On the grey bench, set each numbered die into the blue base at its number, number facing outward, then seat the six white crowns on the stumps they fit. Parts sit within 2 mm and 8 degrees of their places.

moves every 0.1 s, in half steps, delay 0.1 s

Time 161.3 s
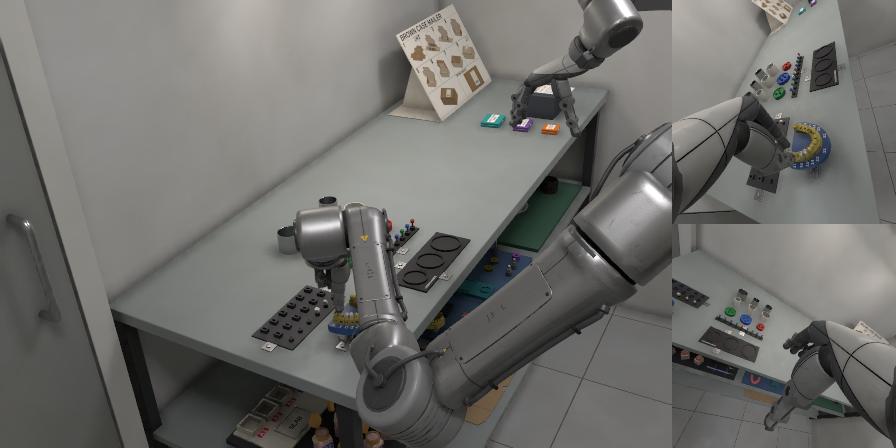C529 R589634578500600500428500570104t509490633i525612635m507613635r489613631e689583594 L487689521500600500498500400001t516463634i517438635m507453577r490457568e511650413

L502508498
hold
hold
hold
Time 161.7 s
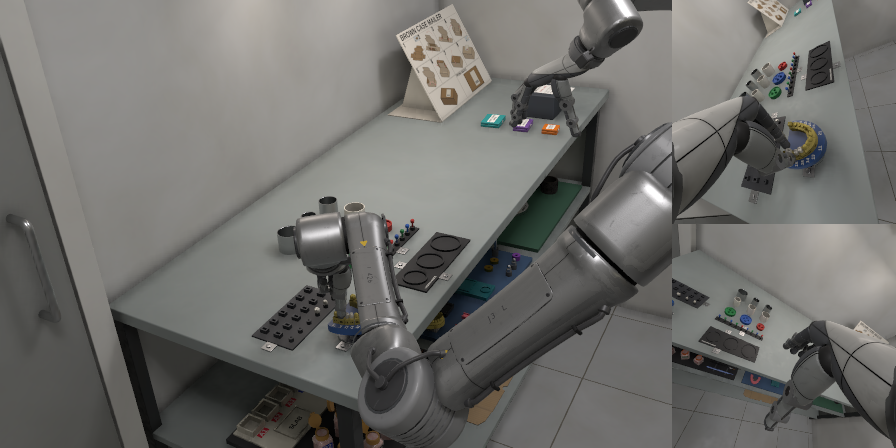C529 R589634578500600500428500570104t509490633i525612635m507613635r489613631e689583594 L487691520500600500498500400001t516463634i517438635m507453577r490457568e512650413

hold
L500500498
L500502498
L500504498500498500500
L500504498
L502504498
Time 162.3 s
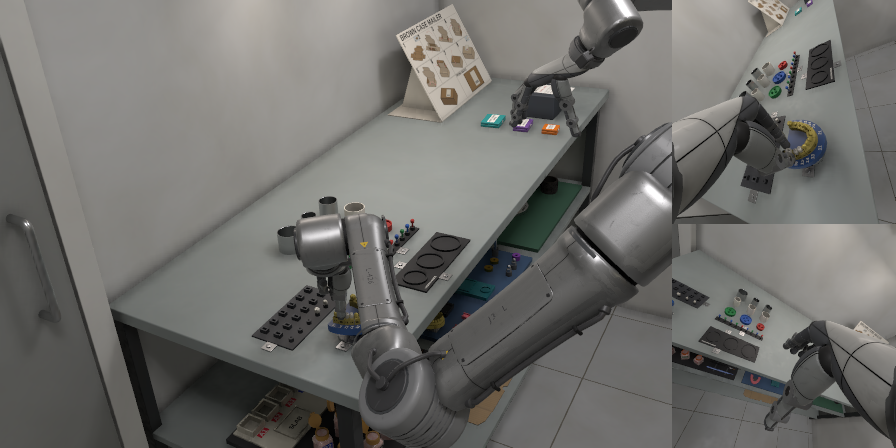C529 R589634578500600500428500570104t509490633i525612635m507613635r489613631e689583594 L487692521500600500499500400001t516463634i517438635m507453577r490457568e512650413

L502504498
L501506496
L501506496
hold
